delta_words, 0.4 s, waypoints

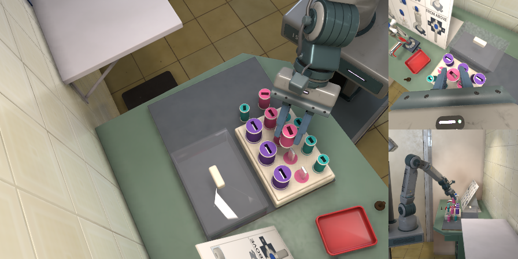R 96 687 289, -27 81 -51, -89 -1 46, 29. Camera 874, -12 91 41, 99 13 0

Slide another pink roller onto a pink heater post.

R right 14 down 23 near 8 ccw 8 close 29
